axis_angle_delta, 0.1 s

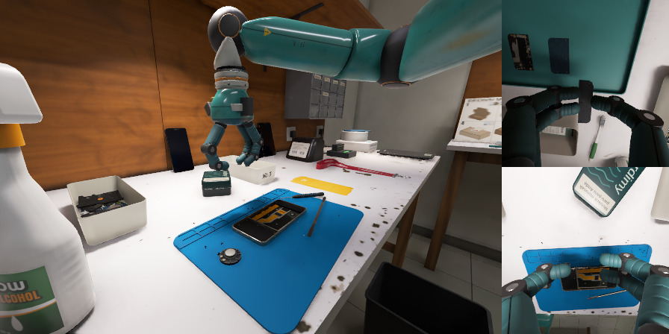R 488 -233 838, 1 -2 -100, 25 -97 3, 35, tips 0 -27 129, 12 26 130, -12 26 130. L 652 212 829, 1 3 -100, 15 -99 -3, 13, tips 0 15 129, 12 -14 130, -12 -14 130. Base. Head -34 14. Camera 169 -53 933, 80 -55 -25, -57 -82 0

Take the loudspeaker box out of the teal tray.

right position: 0.0 0.0 0.0; rotation: -0.98 -0.20 -0.03 0.1; gripper: 3.5; thumb: 0.0 0.0 0.0; index: 0.0 0.1 0.0; middle: 0.0 0.1 0.0
left position: -3.2 0.8 2.6; rotation: -0.47 0.88 0.04 0.4; gripper: 0.0; thumb: 0.0 -0.2 -0.1; index: 0.0 0.2 0.0; middle: 0.0 0.2 -0.1
base: 0.0 0.0 0.0
